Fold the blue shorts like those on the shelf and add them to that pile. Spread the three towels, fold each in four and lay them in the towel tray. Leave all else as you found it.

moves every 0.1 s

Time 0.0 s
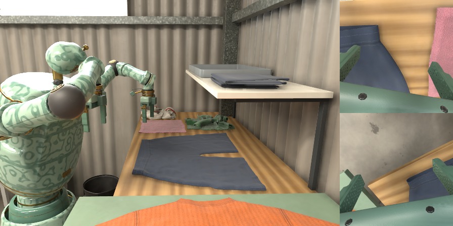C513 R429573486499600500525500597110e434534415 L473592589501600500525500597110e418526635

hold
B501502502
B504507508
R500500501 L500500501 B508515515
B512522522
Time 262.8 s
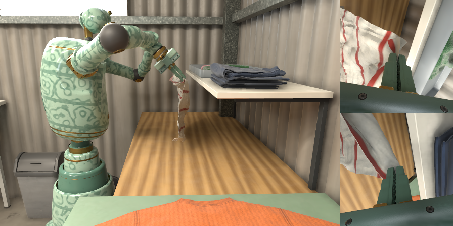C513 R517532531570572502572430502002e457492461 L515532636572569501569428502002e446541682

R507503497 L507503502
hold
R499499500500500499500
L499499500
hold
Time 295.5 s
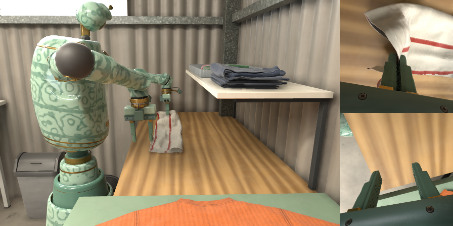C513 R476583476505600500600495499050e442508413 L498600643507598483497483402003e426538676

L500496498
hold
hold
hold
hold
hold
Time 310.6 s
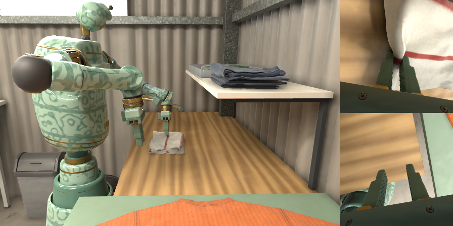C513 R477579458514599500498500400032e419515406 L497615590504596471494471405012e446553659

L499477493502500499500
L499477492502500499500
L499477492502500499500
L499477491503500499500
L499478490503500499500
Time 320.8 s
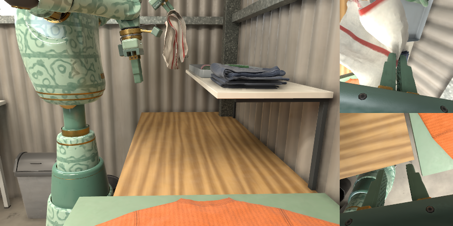C513 R477526458514599500499500400032e417467407 L508459581566575501575434501004e448427649

L507509500500500508500
L509511501499500509500
L509511501499500509500
L508510500500500509500
L508510500500500509500
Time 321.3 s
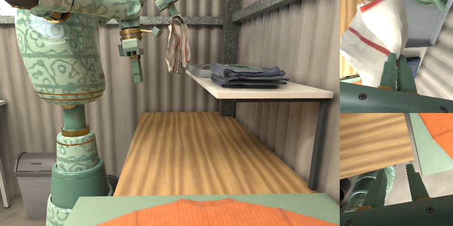C513 R477526458513599500499500400032e417467407 L513465581554584501584446502004e452429646

L509511500500500510500
L510513500500500510500
L510514500500500510500
L509514500500500510500
L509514500500500510500
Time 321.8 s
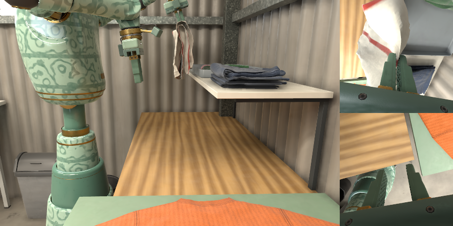C513 R477526458514599500499500400032e417467407 L518472581536593501593464502004e457433640

L509513500500500509500
L505508500500500506500
hold
hold
hold
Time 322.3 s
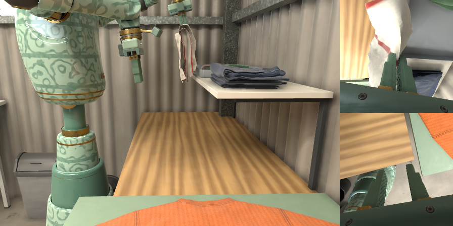C513 R477526458513599500499500400032e417467407 L521476581527596501596473502004e460434637

hold
hold
hold
L498499502 B501500499
L496499504500499500500 B503500497
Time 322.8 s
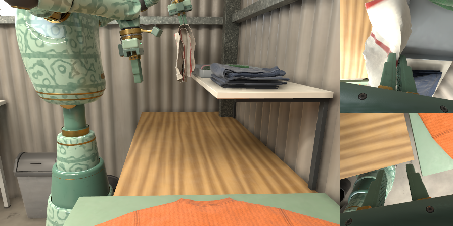C513 R477526458514599500498500400032e417467407 L521476582527596501596473502004e460434637

L494500505500498500500 B504501494
L492500506500498500500 B506501492
L489499508500498500500 B508501490
L486499510500498500500 B510502488
L485500511500497501500 B511502485
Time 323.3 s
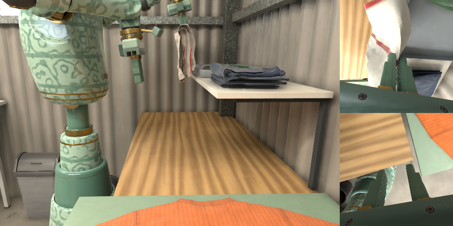C513 R477526456514599499495500400032e416467407 L520476582528596501596472502004e464433640

L483500513500496501500 B512502484
L482500513500497500500 B513502483
L480499514500497500500 B514502482
L479500515500496501500 B515502481
L479500515500496501500 B516503480
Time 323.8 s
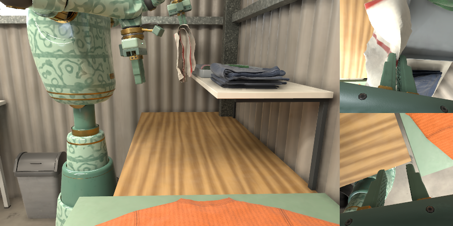C513 R479526451513599498488500401032e414467407 L520476582527596500596473502004e472432646

L479500515500496500500 B516503479
L479499516500496500500 B516502480
L479499516501496501500 B515502480
L479499514501496501500 B515502481
L480500514500496500500 B514502481
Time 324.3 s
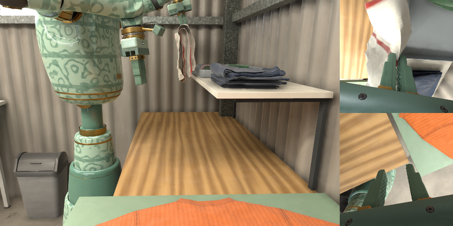C513 R480526445513599497480500402032e412467407 L521476581528596500596472502004e481431649

L482500514500496500500 B514502482
L483500513500497501500 B513502484
L484500511500497501500 B511502486
L486499509 B509502487
L488499508501498500500 B508502489
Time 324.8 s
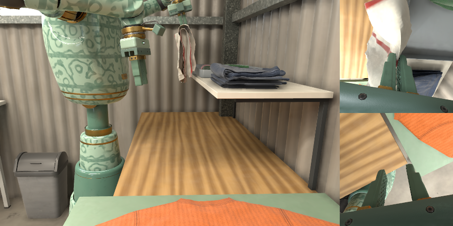C513 R481526441513599497474500403032e410467406 L521476581527596500596473502004e488431652

L490499507501498500500 B507501491
L493500505 B505500494
L496500503500499501500 B503500496
hold
hold
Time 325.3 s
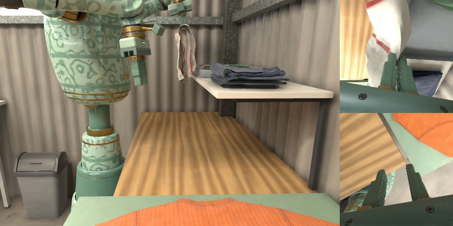C513 R481526440513599496473500404032e410467406 L521476581527596501596473502004e491431652

hold
hold
hold
hold
hold
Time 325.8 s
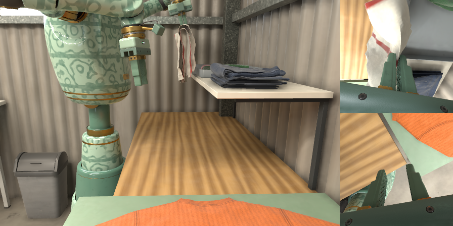C513 R481526440513599496473500404032e410467406 L521476581527596501596473502004e491431652

hold
hold
hold
hold
hold
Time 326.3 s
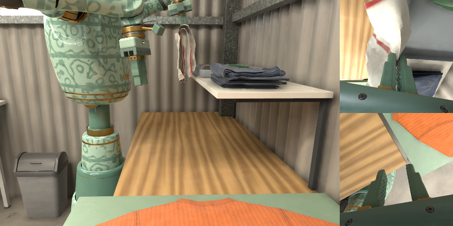C513 R481526440513599496473500404032e410467406 L521476581527596501596473502004e491431652

hold
hold
hold
hold
hold
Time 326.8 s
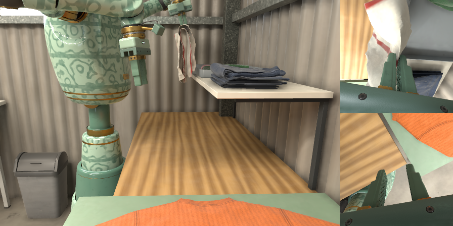C513 R481526440513599496473500404032e410467406 L521476581527596501596473502004e491431652

hold
hold
hold
L506504500
L514508500
L517510500
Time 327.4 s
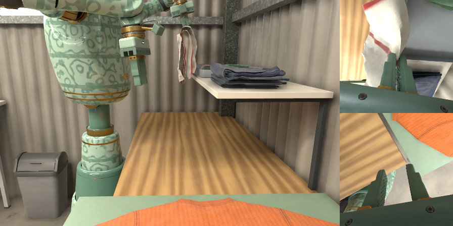C513 R481526440513599496473500404032e410467406 L525479581527596501596473502004e492432651

L516510500
L516510499500500499500
L516509499
L517510500
L519512500499500499500
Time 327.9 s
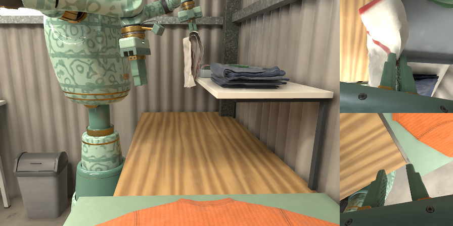C513 R481526440513599496473500404032e410467406 L534485581527596501596473502004e496437650

L521514500
L521513501500500498500
L520512501
L519512500
L519513500500500499500
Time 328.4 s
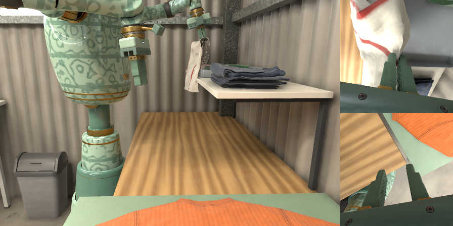C513 R481526440513599496473500404032e410467406 L545492582529596501596471502004e499442648

L520513500500500498500
L520512500500500497500
L519511500
L519512500499500498500
L519512500499500498500
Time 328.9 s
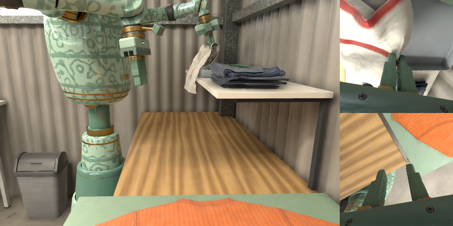C513 R481526440513599496473500404032e410467406 L556499582531595501595469502004e503447645

L519512500500500497500
L519512500
L519512500500500498500
L518511500500500497500
L518510500500500497500
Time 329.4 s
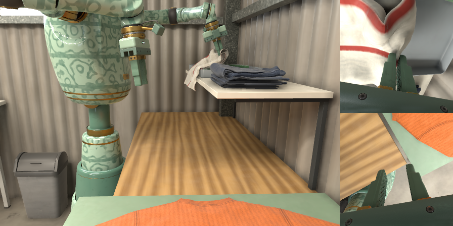C513 R481526440513599496473500404032e410467406 L566506582535594501594465502004e506452641

L518510500500500497500
L518510501500500497500
L518511501499500497500
L518511500499500497500
L518510500500500497500
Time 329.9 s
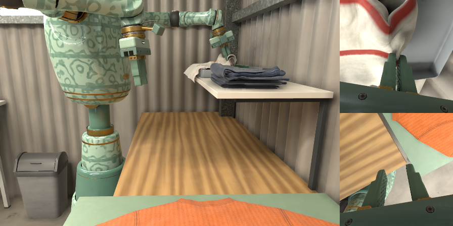C513 R481526440513599496473500404032e410467406 L578513582540592501592460502004e508456637

L519510500500500497500
L520510500500500497500
L520510500500500496500
L520510500500500496500
L520510501500500497500e505505488
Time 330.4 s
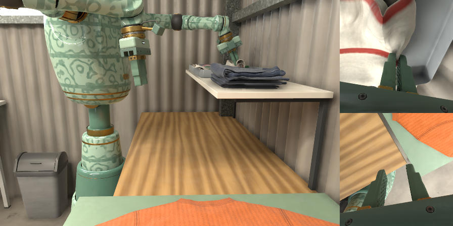C513 R481526440513599496473500404032e410467406 L588518582544590501590456502004e511461632

L520509500500500497500
L519508500500500496500
L518507500500500496500
L517507500500500496500
L517508500500500496500
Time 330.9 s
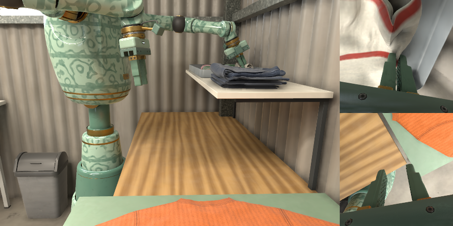C513 R481526440513599496473500404032e410467406 L599523582550587501587450502004e514465625

L517507500500500496500
L515506501500500497500
L509503500
hold
L499500500500500499500
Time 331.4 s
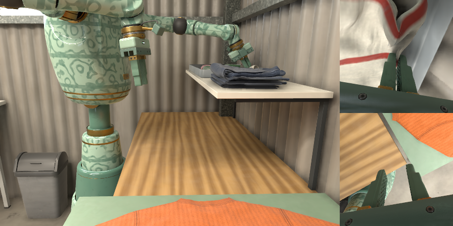C513 R481526440513599496473500404032e410467406 L604526582553585501585447501004e515467620

hold
hold
L500504503500500498500
L500507504500500496512
L501504503
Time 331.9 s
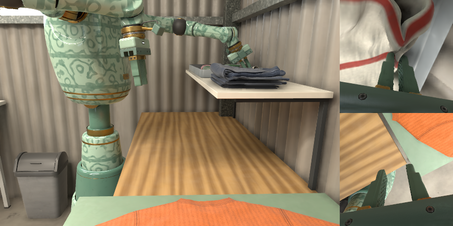C513 R481526440513599496473500404032e410467406 L604528583556583501583444501016e514468622

L504499502500500498521
L506496500
L506497500500500499514
L506495500
L505496500
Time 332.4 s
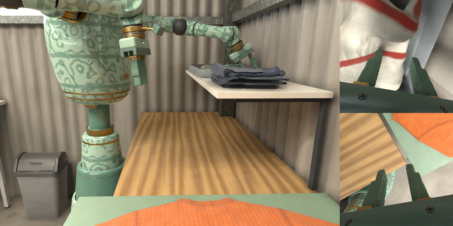C513 R481526440513599496473500404032e410467406 L607526584557582501582443501044e515468621

L504490500500500499500
L501485500500500498500
L498484500
L496485500
L495485501
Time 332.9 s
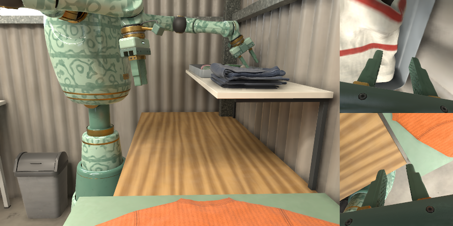C513 R481526440513599496473500404032e410467406 L607518583559581501581441501044e514465622

L494485501e498489508
L491484502
L487484504
L486484505
L486484506
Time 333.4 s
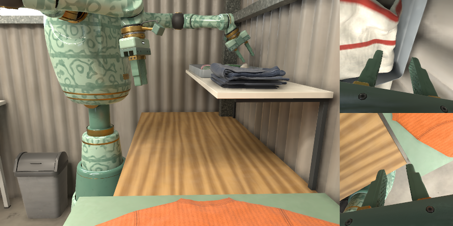C513 R481526440513599496473500404032e410467406 L601510585559581501581441501044e512460629

L486484506
L486485505
L486484505
L487485505
L492491503
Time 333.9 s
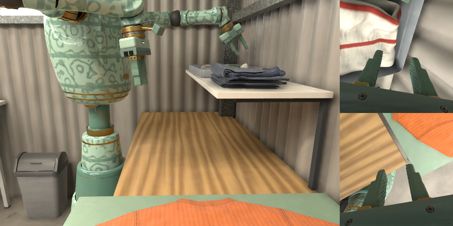C513 R481526440513599496473500404032e410467406 L594501588559581501581441501044e509456637

hold
hold
hold
L499508500500500500490
L498516500500500499480
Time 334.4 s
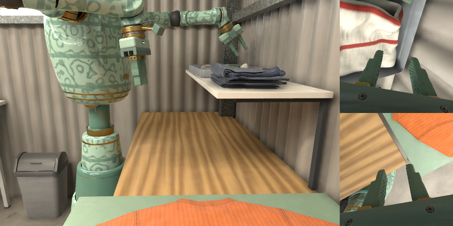C513 R481526440513599496473500404032e410467406 L594504588559581501581441501027e509456637

L498518500500500498500
L499518500500500498490
L499519501
L498518501500500499495
L500519502e500505500
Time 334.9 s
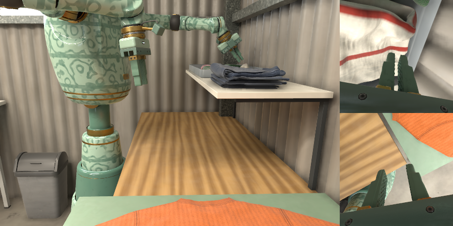C513 R481526440513599496473500404032e410467406 L594514588561579501579439501007e508461638

L503519503500500499493
L504519503
L505519504
L510515509500500499500
L514510513500500498500
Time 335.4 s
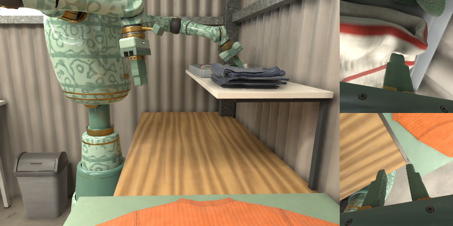C513 R481526440513599496473500404032e410467406 L598524591562578501578438501000e509465637

L513507513
L510505510500500498500
L509504509
L509504509500500499500
L513505510500500498500
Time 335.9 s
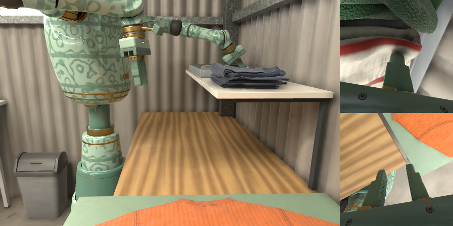C513 R481526440513599496473500404032e410467406 L604527597564577501577436501000e509468636

L516506511
L514505510500500498500
L510504507
hold
L501502502
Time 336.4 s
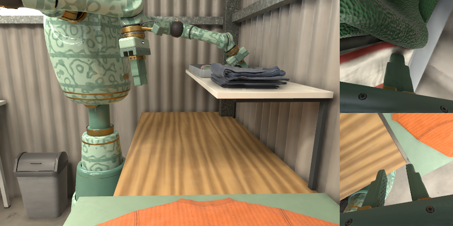C513 R481526440513599496473500404032e410467406 L609529601566575501575434501000e510470633

hold
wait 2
L497488500500500501510
L493475501500501501515
L490472504504505500500
L488477507508509499505
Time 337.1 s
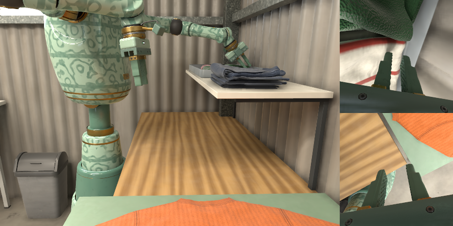C513 R481526440513599496473500404032e410467406 L607521602566575501575434497015e509466637

L488479508510511499500
L489479508510511499505e491486516
L489480508510511500500
L488480508510512500500
L488484509511513500500
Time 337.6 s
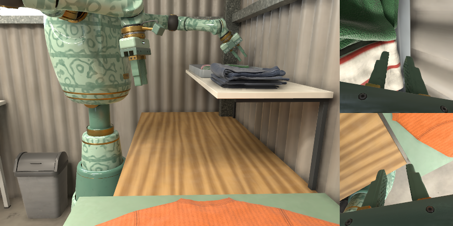C513 R481526440513599496473500404032e410467406 L600510606567574501571437469025e504460646

L489488511511513500504
L490491512511513500500
L490491512512513500500
L490491511512513500500
L489491510512514500505
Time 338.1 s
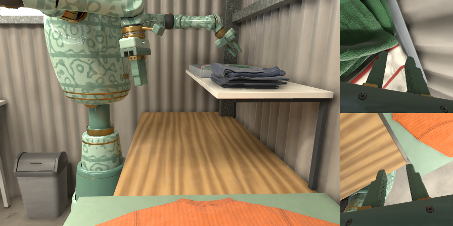C513 R481526440513599496473500404032e410467406 L595504612567574501559448439029e498458653

L489491511512514500500
L490491512512513500500
L490491511512513500500
L490491511512513500503
L492493511511513500500
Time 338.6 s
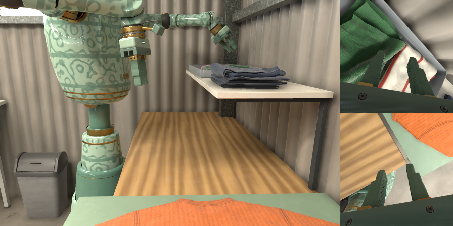C513 R481526440513599496473500404032e410467406 L589499618567574502540465415037e492456659

L494496510511513500500
L496497510511513500500
L496497510511512500500
L495497509511512500500
L495496509511513500503
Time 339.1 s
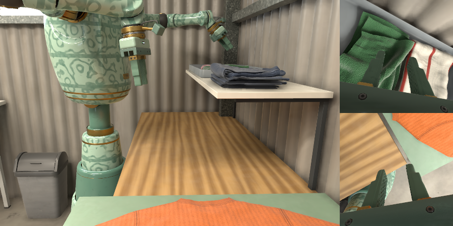C513 R481526440513599496473500404032e410467406 L586497623567574501518485403037e488457663

L496496510511513500500
L496497509511512500500
L497498506507507500500
hold
L500500500
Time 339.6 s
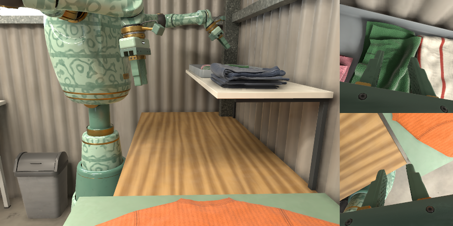C513 R481526440513599496473500404032e410467406 L585496627567574501502500400040e486457665

hold
hold
hold
L506509506500500502500
L512519511500500504497
Re501500500 L515522513499500504500e510501492
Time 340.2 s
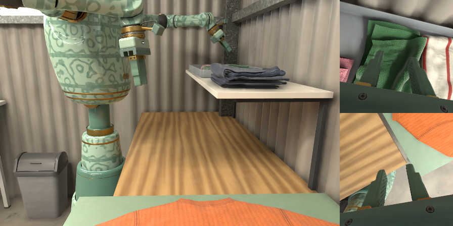C513 R481526440513599496473500404032e410467406 L588502630564577501502500400037e488457663

L515522514500500504500
L515521514500500504500
L514522512500500504500
L513523511500500504500
L512523510500500504500
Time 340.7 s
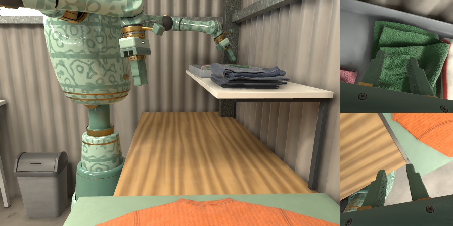C513 R481526440513599496473500404032e410467406 L596515637557582501501500400037e494460657

L512523510500500504500
L512522508500499504500
L508519505
L504514502
L501510501500500500500
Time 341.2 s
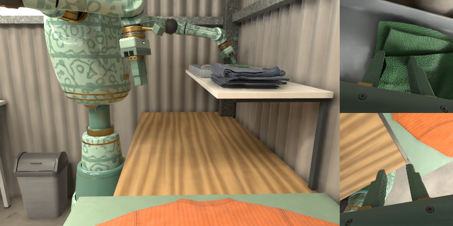C513 R481526440513599496473500404032e410467406 L601525640553585501502500400037e500465650

L500507500
L500503500500500500497
L500501500500500500509
hold
hold
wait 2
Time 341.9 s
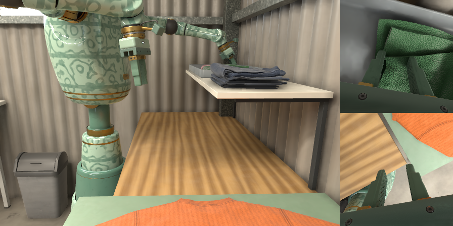C513 R481526440513599496473500404032e410467406 L601527640553585501502500400036e501466649

L500500500500500500495
L500501499500500500490
hold
hold
L500500499500500500495
